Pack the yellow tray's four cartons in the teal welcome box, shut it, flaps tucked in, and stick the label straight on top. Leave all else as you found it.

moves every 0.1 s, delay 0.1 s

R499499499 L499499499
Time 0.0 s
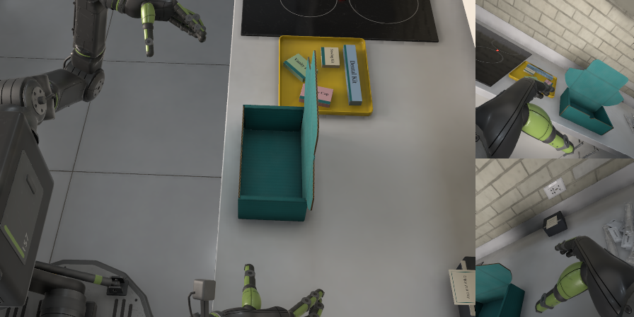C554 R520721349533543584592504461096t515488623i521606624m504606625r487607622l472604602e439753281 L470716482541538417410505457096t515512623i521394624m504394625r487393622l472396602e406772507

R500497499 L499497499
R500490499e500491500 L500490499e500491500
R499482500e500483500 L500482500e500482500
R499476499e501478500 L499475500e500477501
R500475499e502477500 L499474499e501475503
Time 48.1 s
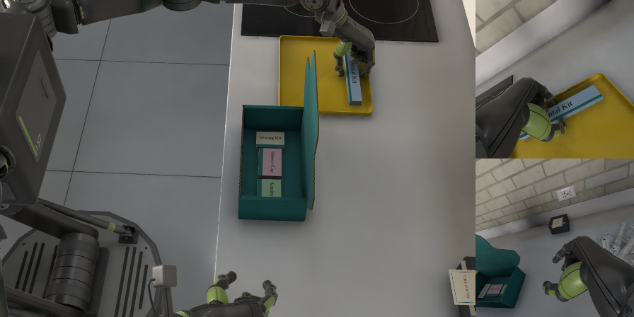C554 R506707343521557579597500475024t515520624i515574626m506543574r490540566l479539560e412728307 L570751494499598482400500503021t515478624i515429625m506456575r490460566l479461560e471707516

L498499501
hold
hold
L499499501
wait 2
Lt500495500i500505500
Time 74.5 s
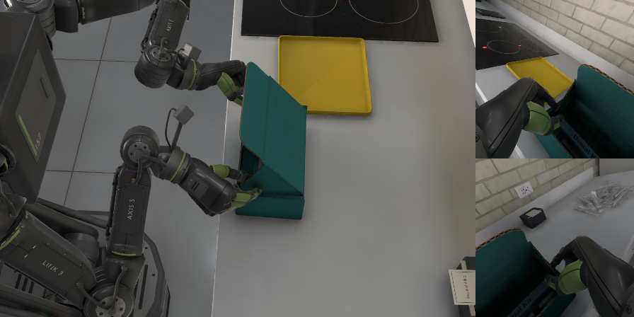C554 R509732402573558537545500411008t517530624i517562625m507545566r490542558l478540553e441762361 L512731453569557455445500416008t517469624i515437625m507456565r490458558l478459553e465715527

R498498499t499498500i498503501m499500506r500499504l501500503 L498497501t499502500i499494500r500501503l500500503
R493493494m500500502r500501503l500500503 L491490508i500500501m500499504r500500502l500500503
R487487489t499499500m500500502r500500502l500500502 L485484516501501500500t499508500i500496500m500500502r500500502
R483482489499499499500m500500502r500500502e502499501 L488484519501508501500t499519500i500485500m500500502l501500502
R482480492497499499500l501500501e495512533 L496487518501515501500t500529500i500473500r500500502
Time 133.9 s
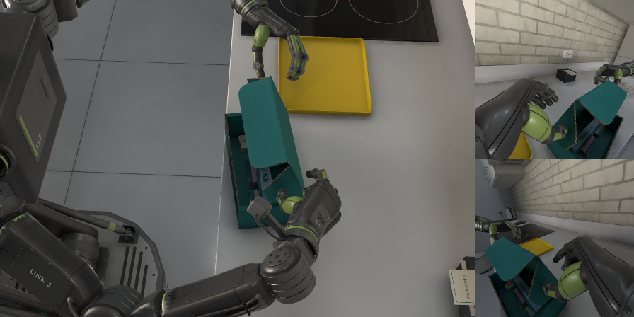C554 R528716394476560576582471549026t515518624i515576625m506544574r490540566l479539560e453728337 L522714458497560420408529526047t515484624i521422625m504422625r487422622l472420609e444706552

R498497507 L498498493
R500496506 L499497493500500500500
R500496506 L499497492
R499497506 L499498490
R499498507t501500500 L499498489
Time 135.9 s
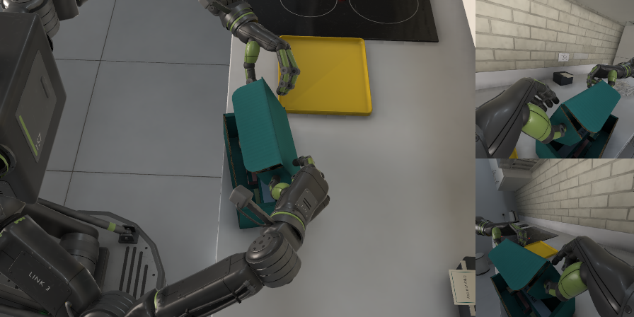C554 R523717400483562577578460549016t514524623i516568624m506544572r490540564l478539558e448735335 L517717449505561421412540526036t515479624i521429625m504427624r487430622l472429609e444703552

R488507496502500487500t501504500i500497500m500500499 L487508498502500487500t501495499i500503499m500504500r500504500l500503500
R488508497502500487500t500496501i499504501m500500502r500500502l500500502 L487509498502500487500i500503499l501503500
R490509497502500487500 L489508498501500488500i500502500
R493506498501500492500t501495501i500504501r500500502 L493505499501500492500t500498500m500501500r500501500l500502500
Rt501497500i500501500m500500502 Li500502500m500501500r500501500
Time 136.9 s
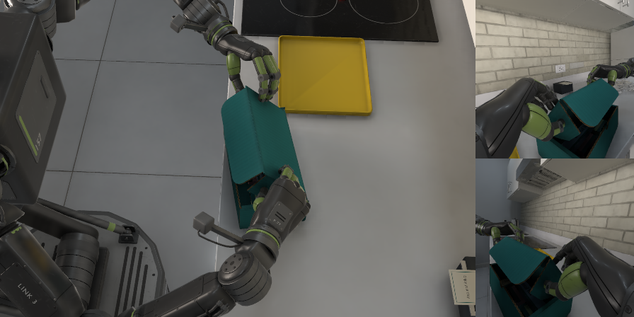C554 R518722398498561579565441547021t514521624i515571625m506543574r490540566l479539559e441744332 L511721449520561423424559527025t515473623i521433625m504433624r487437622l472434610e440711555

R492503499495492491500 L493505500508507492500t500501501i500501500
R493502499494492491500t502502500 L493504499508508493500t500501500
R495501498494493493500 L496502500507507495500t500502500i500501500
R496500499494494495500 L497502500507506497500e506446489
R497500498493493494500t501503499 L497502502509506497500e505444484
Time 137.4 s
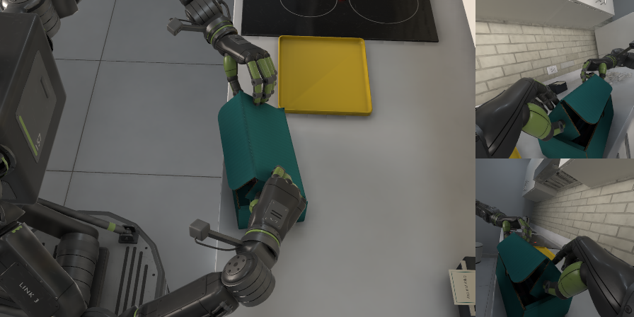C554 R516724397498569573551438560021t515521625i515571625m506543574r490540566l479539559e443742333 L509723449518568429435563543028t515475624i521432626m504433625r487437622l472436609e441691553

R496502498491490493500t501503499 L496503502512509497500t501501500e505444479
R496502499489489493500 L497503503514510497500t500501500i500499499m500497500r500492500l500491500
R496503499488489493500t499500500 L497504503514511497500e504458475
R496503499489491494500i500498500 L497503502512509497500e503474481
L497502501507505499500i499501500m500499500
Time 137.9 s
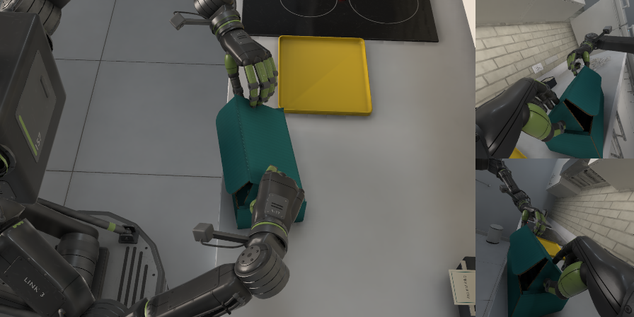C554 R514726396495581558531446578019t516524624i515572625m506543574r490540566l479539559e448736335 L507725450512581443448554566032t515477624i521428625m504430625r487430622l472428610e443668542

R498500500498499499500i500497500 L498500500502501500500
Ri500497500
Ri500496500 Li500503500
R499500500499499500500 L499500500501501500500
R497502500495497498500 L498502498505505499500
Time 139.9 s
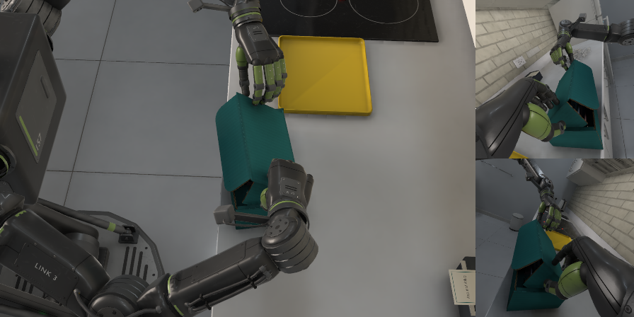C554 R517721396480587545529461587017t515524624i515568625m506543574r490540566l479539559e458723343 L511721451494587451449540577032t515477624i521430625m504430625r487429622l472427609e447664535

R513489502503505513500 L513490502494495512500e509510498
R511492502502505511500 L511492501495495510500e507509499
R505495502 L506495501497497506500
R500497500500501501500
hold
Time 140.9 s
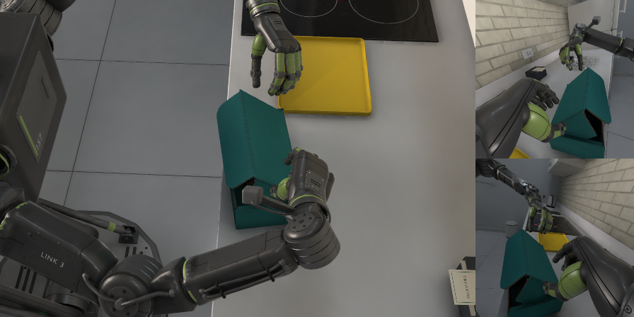C554 R521713397472581551546465581030t515516624i515578625m506543574r490540566l479539559e459719342 L516717453482580443438536570039t515480624i521427625m504426625r487426622l473424610e449668537

R485478499497511498500 L498498508500499500500e498505506
R486481505497512498500 L499500509500499501500t500506500i500494500m500494500r500494500l500494500e498505506
R487486511497513498500 L500503508500498503500t500518500i500482500m500482500r500485500l499483498e499505504
R488490515497512498500 L501505506499496505500t501525501i500472500m500472500r500473500l499476494e500506503
R489492518497512498500 L501506504499495506500t501522500m500477500r500475500l500481493e501505502
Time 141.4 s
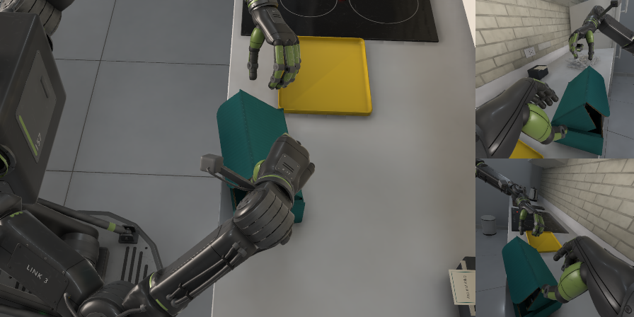C554 R514705399487586550563468571033t515514624i515580625m506543574r490540566l479539559e453719333 L516717458481580442435534568064t515493625i521413626m504413626r487414622l472410609e448671540

R490493520496512498500 L501507502500496506500t500514498m500486499r500485499l500490495e502505501
R490493521496512498500 L501508501500496506500i500496499e503505500
R490494521497513498500 L502508501500495506500e503505500
R490496521497513498500 L502508501500495506500r500499500e503505500
R490497522497512498500 L502508501499495507500e503504499
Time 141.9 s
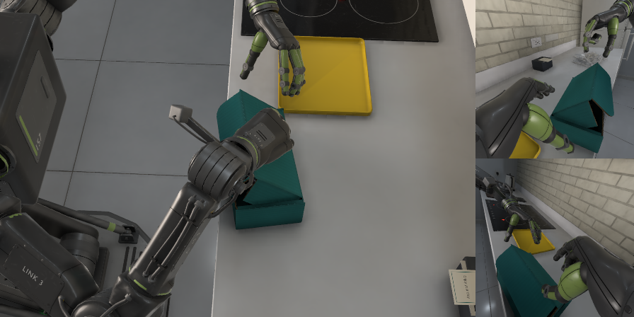C554 R510702410501589545577470557033t515514624i515580625m506543574r490540566l479539559e453717332 L517722459477577440425526561096t515511623i521396625m504394625r487394622l472396602e449674540

R491498523497512498500 L502508501499495507500t500501500e503504499
R491500524496512498500 L501508500500495506500e503504499
R491502524496512498500 L501508500500495506500e502504500
R492504525497512498500 L501508500500495507500e503504499
R493506525497513498500 L502508501500495506500
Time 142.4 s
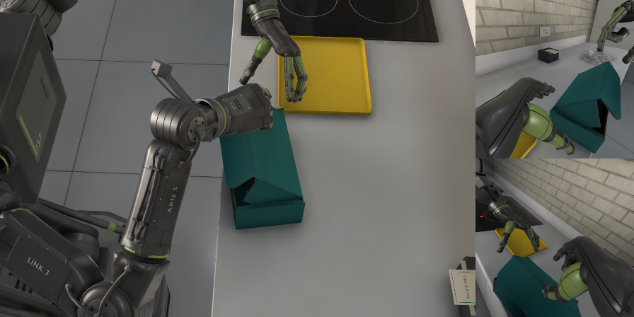C554 R506703422514592537587470540033t515514624i515580625m506543574r490540566l479539559e458712338 L518727459474573437417516554096t515512623i521395625m504394625r487393622l472396602e450676540

R493507526497513498500 L502508500499495506500
R493508526496512498500 L502507500499495507500
R493509526496512498500 L502507501500495506500
R493508523497511498500 L501507501500495505500
R494507520498509498500 L500506500500496505500
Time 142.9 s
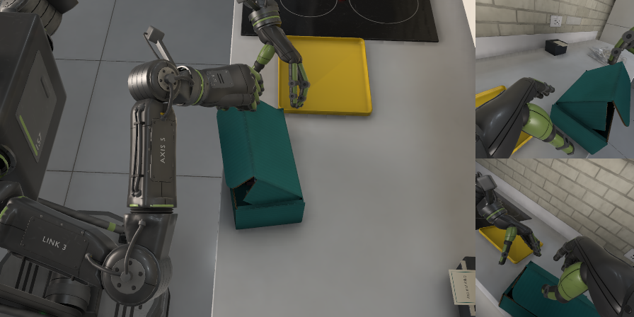C554 R504708436526593526593469520033t515514624i515580625m506543574r490540566l479539559e465708353 L520731460471569434411507546096t515512623i521395625m504394625r487393622l472396602e451676539

R495505515498507498500 L500504499500497504500
R496504510498505499500 L501503499500498503500
R498501504 L500501499500499502500
R499499500500501500500
hold
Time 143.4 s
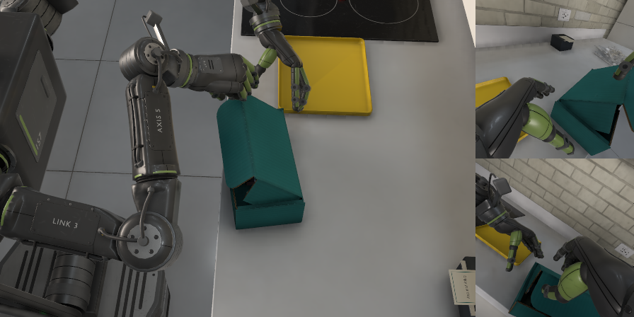C554 R502710443530593521594467512033t515514624i515580625m506543574r490540566l479539559e468707360 L520734460469567432409501542096t515512623i521395625m504394625r487393622l472396602e452676538

hold
hold
hold
R499505499e499499496 L499507490
R498510498e499505496 L499514480
R498511496e498508496 L498515477
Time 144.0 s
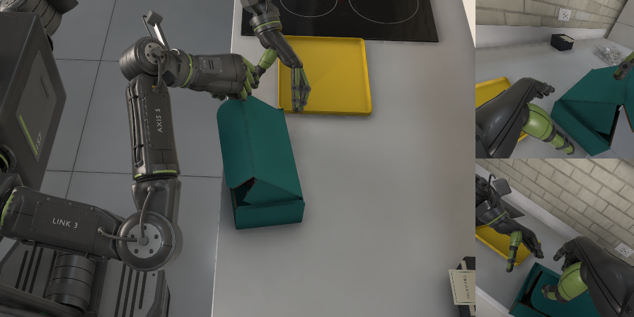C554 R502712443530593521594467512033t515514624i515580625m506543574r490540566l479539559e467707359 L520736457469567432409501542096t515512623i521395625m504394625r487393622l472396602e454678536

R498511496 L497512480
R498509497500500500500 L495505484
R498512498500500500500t500502500 L491506488
R498507499501500495500t500508499i500494500m500500499 L494500493
R498506499501500490500t500505500i500496500m500501500
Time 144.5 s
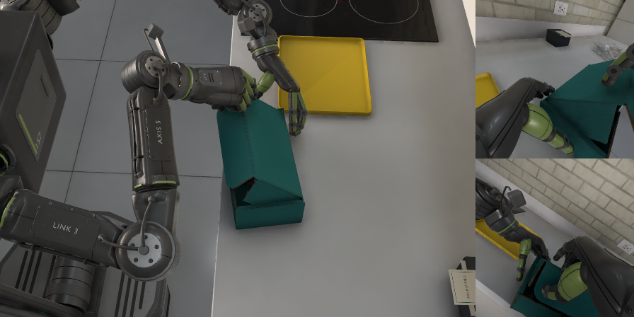C554 R502718441531593521593466512032t515515624i515580625m506543574r490540566l479539559e466712357 L518741448469567432409501542096t515512623i521395625m504394625r487393622l472396602e457679534

R499505498502500487500t500501500i500499500
R499505499502500486500t500506500i500494500m500500499r500500499l500500499
R499505499502500486500t500507499i501493499m500500498r500500498 L499499499
R499504499502500485500t500508499i501492499m500500497r500500497l500500498
R499504499502500485500t500509499i501491499m500500497e497508493
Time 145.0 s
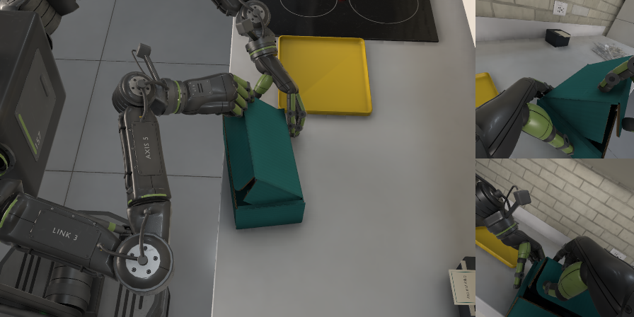C554 R503720441553582524582444510022t516522624i515573625m506544573r490540564l478539558e464718354 L518741448469567432409501542096t515512623i521395625m504394625r487393622l472396602e457679534

R499504499502500486500t500505500i500495500r500501498e497508495
R499504499502500487500t500505500i500495500r500501499
R498504499502500488500t500505499i500495499
R499503500501500493500t500505499i500494499
Rt500505499l501501499
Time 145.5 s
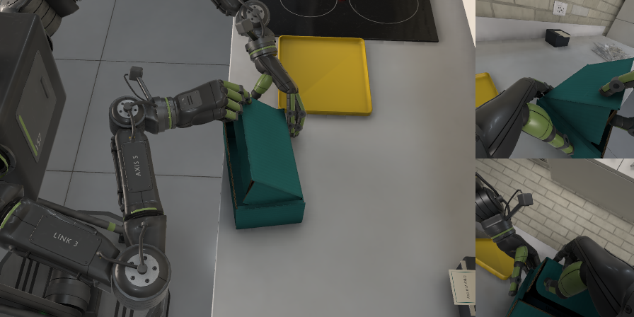C554 R503722441570566526566426508016t515526624i515570625m506544570r490541562l478539557e463723352 L518741448470567432409501542096t515512623i521395625m504394625r487393622l472396602e457679534

hold
R499500499i501494499m500500499r500500499l500501499
R499500499500500499500t500504499i500496499l500500499
R498503499t500501500i500499500l500499500
R497505499t500497501i500501501m500500505r500499505l501498503
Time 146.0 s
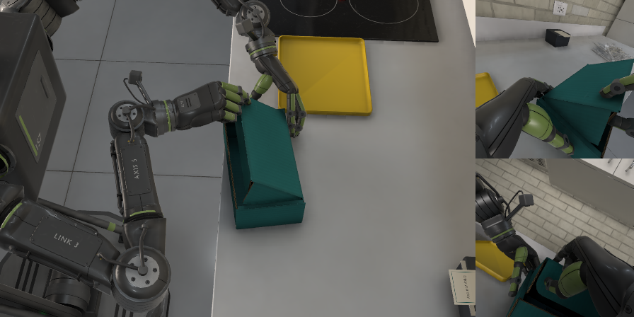C554 R503723441571565526565425508015t515527624i515569625m506544569r490541561l479540556e462723352 L518741448469567432409501542096t515512623i521395625m504394625r487393622l472396602e457679534

R496506499500500499500i500500501
R496506499500500498500m500499503r500499503l500500502
R497506499t499498500m500500501r500500501l500501501
R497506499
R497506499i500498500
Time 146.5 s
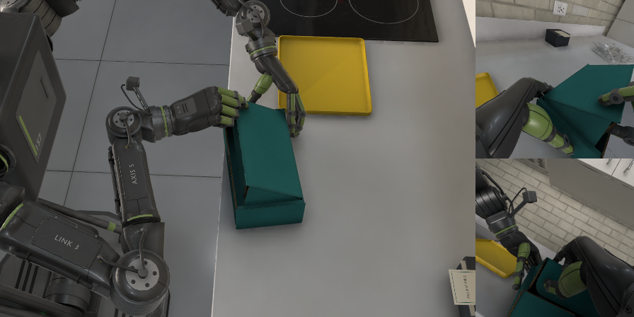C554 R501726441572564526564424508018t515524624i515571626m507543574r490540566l479539559e462726351 L518741448470567432409501542096t515512623i521395625m504394625r487393622l472396602e457679534

R497506499i500498499
R497506499500500502500i500497499
R497504499500500503500
R498501499500500502500t500501500
Rt500505499i500496499e501496500
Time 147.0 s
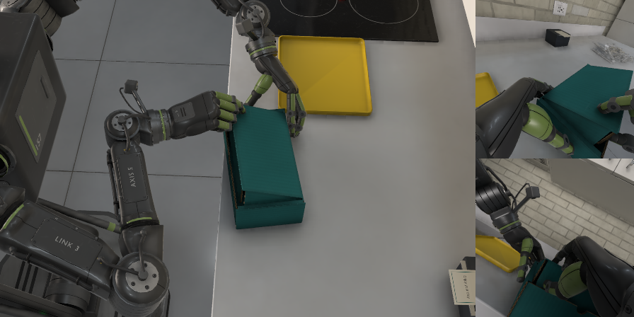C554 R500729441571566526566426508020t515522625i515570625m507543574r490540566l479539559e461728351 L518741448469567432409501542096t515512623i521395625m504394625r487393622l472396602e457679534

R499500499t501509498i501492498m500500498r500501498l500500498
Rm500500497r500500497
R499499499500500501500t500505499i501494499r500500498
R499498499499500508500t500499500i500499500m500500501r500500501l500500501
R498496499498500515500t500496500i500502500m500500502r500500502
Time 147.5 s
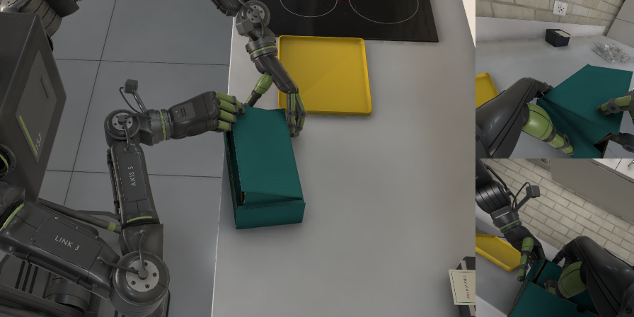C554 R500729441567569526570429509016t516525624i515570625m507543572r490540564l479539558e462726351 L518741448469567432409501542096t515512623i521395625m504394625r487393622l472396602e457679534

R496497499498500518500t500495500i500504500m500500502
R495499499498500518500t500498500i500501500
R494501498497500518500t500497501i500501500e504490505
R493502498497500517500t500493501i500504500e504490504
R492505498498500513500i500505500l500500501e502496502
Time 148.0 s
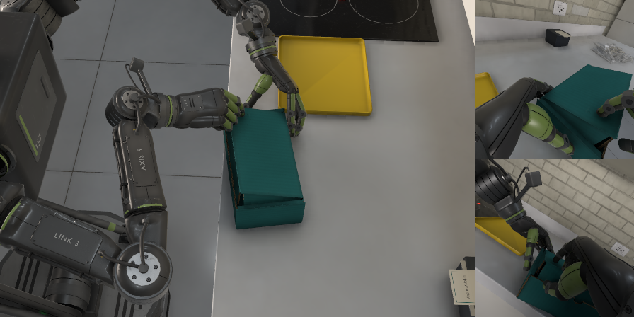C554 R497730440541589522589456511027t515519625i515578625m507543574r490540566l478539559e464721354 L518741448469567432409501542096t515512623i521395625m504394625r487393622l472396602e457679534

R493510499499500507500m500500501e500503500
R495513499500500503500
R496514499
R497513499i500497500
R498511499
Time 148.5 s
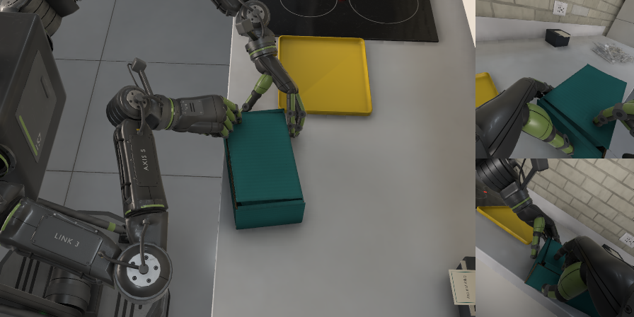C554 R494735440535591522592462511034t515515625i515583625m507543574r490540566l478539560e463724354 L518741448470567432409501542096t515512623i521395625m504394625r487393622l472396602e457679534

R499509499i500495500
R500508499i501493500
Ri501491500
Ri501490500
Ri500489500
Ri500488500
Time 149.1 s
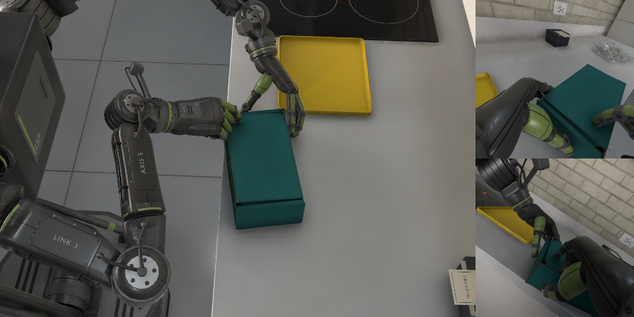C554 R494736440537590522591460511035t515514625i515584625m507543574r490540566l478539560e463724353 L518741448470567432409501542096t515512623i521395625m504394625r487393622l472396602e457679534

Ri500487500
R500504499i500486500
R501501499
R501498499i501485500
R500497499i501487499
R498497499i501488499
hold
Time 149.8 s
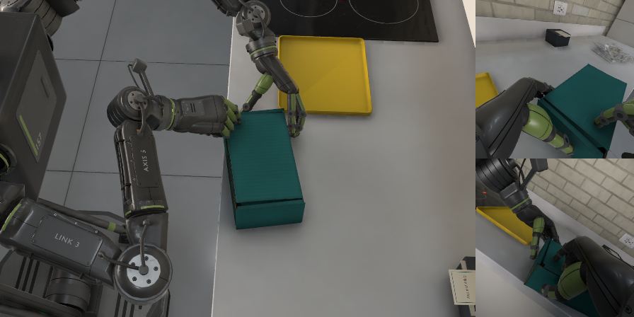C554 R495734440535591522592462512031t515514625i515577626m507543574r490540566l478539560e463723354 L518741448469567432409501542096t515512623i521395625m504394625r487393622l472396602e457679534

Ri500493499
Ri500495499
R499500500i500496499
R501497500i500497499
R502492500i500498499
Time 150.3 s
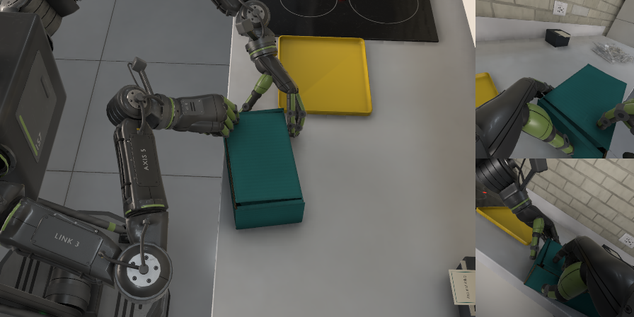C554 R495734440535591522592462512029t515515625i515574625m507543574r490540566l478539560e464723354 L518741448469567432409501542096t515512623i521395625m504394625r487393622l472396602e457679534

R503488500i500501500
R503488499i500506501
R502493499i500506501
R500497499
Ri500502500
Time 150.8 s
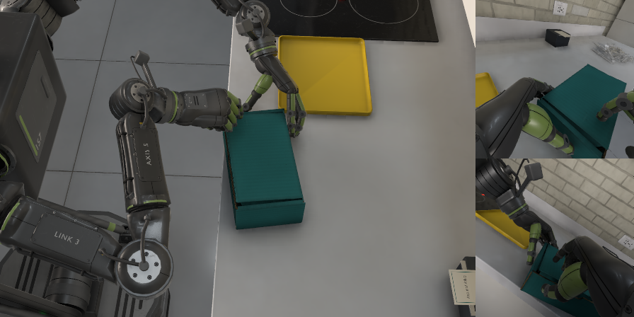C554 R496730440534591522592463512031t515515625i515578625m507543574r490540566l478539560e464721355 L518741448469567432409501542096t515512623i521395625m504394625r487393622l472396602e457679534

hold
hold
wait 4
R498502496500502493500t500504500i500497500 L504498504
R496505494501503486500t500515498i501486498m500500498r500500498l501500498e496506494 L509498508500501500500
R495506495502503483500t500506499i500495499m499500500r499500500l501500500e496508494 L513497506500504499500
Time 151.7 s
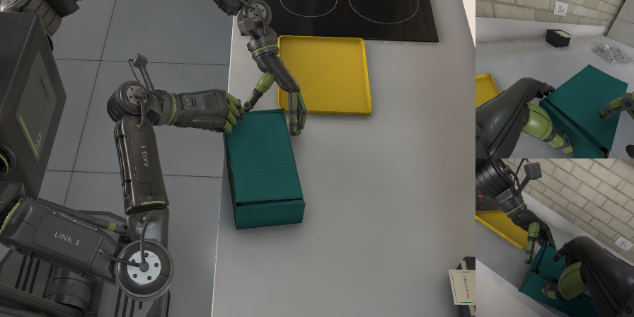C554 R496731439544587521588453509024t515520624i515574625m507543574r490540565l479539559e464722354 L520741450469567432409501542096t515512623i521395625m504394625r487393622l472396602e457680534

R495506495502503482500t501517496i502484497m500500498r500500498l500500498 L516497502500507499500
R495506495501503482500t499495501i499504501m500500501r500500501l500500501 L517497499500509499500
R496506495501503483500t499493501 L517497496499511499500
R497506495502503483500 L517497495499511499500
R498505496502503483500e496510500 L516497496499510499500
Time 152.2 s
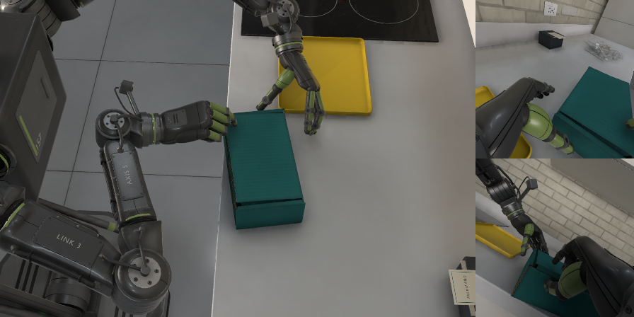C554 R496734437571568520568427503023t515521624i515573625m506543574r490540566l479539559e461729352 L530740450459567438418503558096t515512623i521395625m504394625r487393622l472396602e465686524

R502503500501503486500i500501500e499506503 L515497496500509499500
R507502504501502490500 L512497497500508499500
R510501505500502494500 L506498498
R510499506500502497500
R509498506500502498500 L499498500500500500500
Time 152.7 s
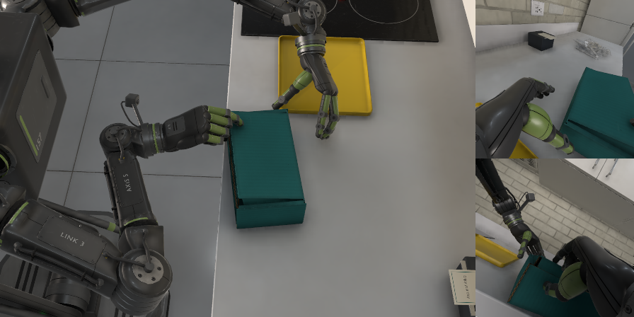C554 R500735439582555517555417500025t515519624i515574625m506543574r490540566l479539560e461731355 L535739449453567442425504566096t515512623i521395625m504394625r487393622l472396602e470692515

R509499506500503499500t501500500
R509499506500503499500
R507499503500502498500
R498497494500501497500e500497497
R487495484500501496500e498496487 L498499499
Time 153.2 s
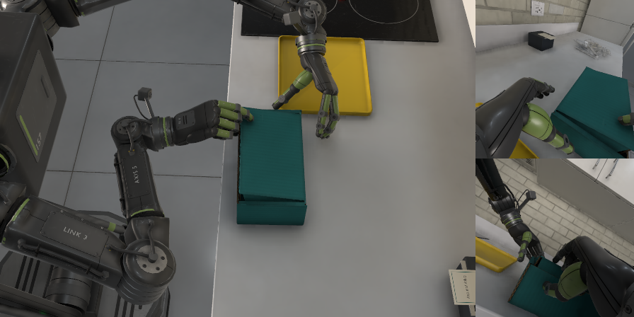C554 R504735440584552514553415498025t515519624i515574625m506543574r490540566l479539560e462731358 L535739449453567442425504566096t515512623i521395625m504394625r487393622l472396602e470692514

R486492473500500495500e494494476
R490491467500500495500
R493491467500500495500
R495493473500500496500
R497496485
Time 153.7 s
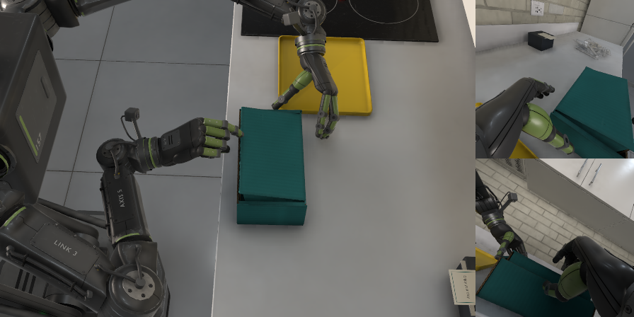C554 R499731425589544514545411498025t515519624i515574625m506543574r490540566l479539560e457729343 L535739449453567443425504566096t515512623i521395625m504394625r487393622l472396602e470692514

R498498495
hold
hold
hold
hold
R503499499e501495498 L490500497500499499500
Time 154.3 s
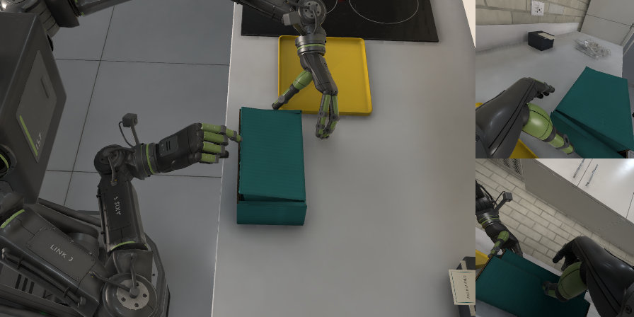C554 R499730423589544513545411498025t515519624i515574625m506543574r490540566l479539560e456729342 L535739449453567442425504566096t515512623i521395625m504394625r487393622l472396602e470692514

R507498498500499500500 L481501494500498499500
R507498498 L481500493
R507498498500499499500 L487500494
R509498498 L493499496
R509498498
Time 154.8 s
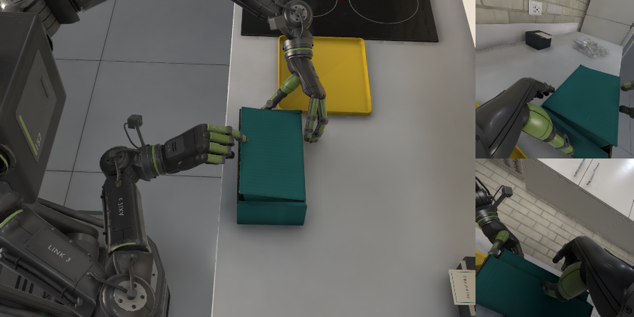C554 R503730423589544515544410499025t515519624i515574625m506543574r490540566l479539560e456726340 L528740446454567442424505565096t515512623i521395625m504394625r487393622l472396602e467688521

R507499499
R505499500
R503496500
R502492500
R502489500t500501500e503491499
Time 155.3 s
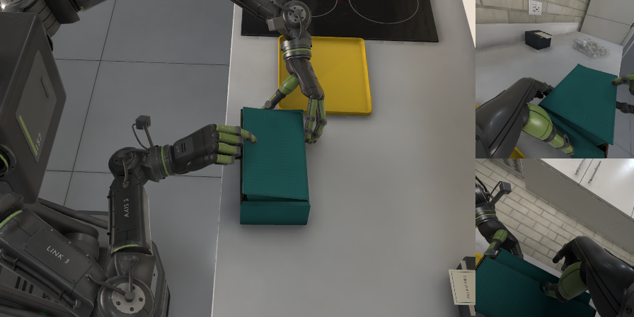C554 R506729423589544515545410499025t515519624i515574625m506543574r490540566l479539560e456725339 L528740446454567442424505565096t515512623i520394624m504394625r487393622l472396602e467688521

R502487500
R502486500t500501501
R503485499 Li502501500
R505484499
R506485499
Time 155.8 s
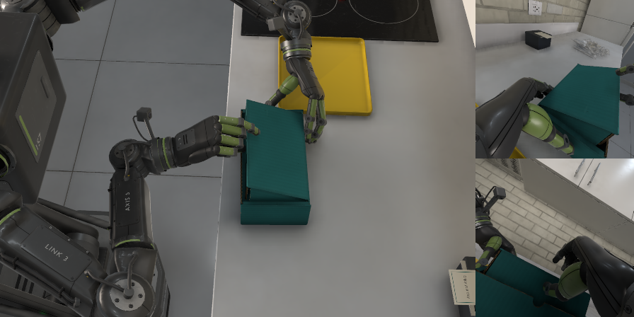C554 R507722423589544515545411499025t514519625i515574625m506543574r490540566l479539560e457721339 L528740446454567441424505565096t515512623i520394624m504394625r487393622l472396602e467688521

R505486500t501501500
R504488500e502491499 Li502499500
R502492500t502501499
hold
hold
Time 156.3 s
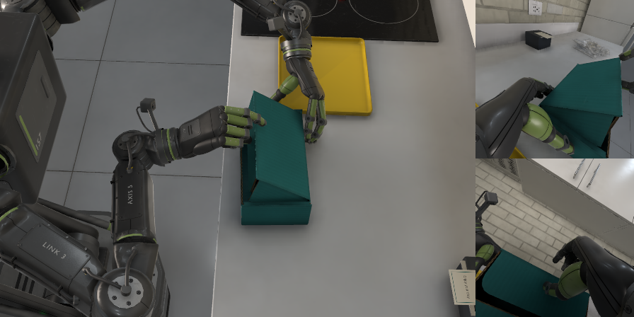C554 R509716423589544515545410499024t514519624i515574625m506543574r490540566l479539560e458717339 L528740446454567442424504565096t515512623i521394624m504394625r487393622l472396602e467688521

hold
hold
R494501501500499499500 L503494505t500490501i500501500m500507500r500506500l500504502
R488502502500499498500 L506489512t500484501m500513500r500512500l500509505
R485502502500500497500 L507487515t500485501m500513500r500511500l500510505
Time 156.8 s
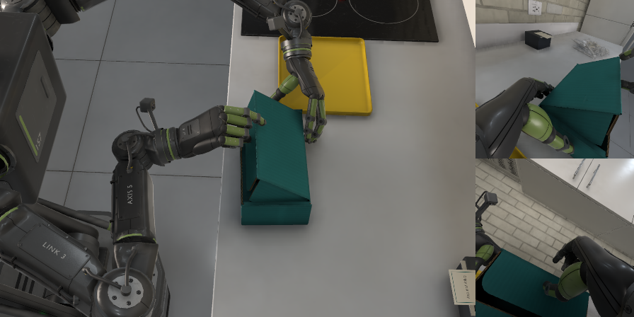C554 R508717423589543515544410499024t516520624i515574625m506543574r490540566l479539560e458718339 L529738448454567442424504565095t515506624i522395624m504398625r487397622l472400604e467687521

R484502503500500497500 L505487516500499500500t500488500m500513500r500511500l500511504
R483504505500500495500t500508499i501492499m500500499r500500499l500500499e503506507 L499487519t500495500m500512500r500511500l501511502
R482505507500500493500t499502500i500497500m500501500r500500501l501500500 L493487521501498500500t500495500m500505500r500511500
R481507509500500492500t500511498i501489498m500500499r500500499l500500499 L489488522502497500500t500495500m500505500r500504500l500503500
R481508510500500491500t499498501i499501501m500500501r500500501l500500501 L486489521503497499500t500492500i499509502m500501500r500498500l500495500
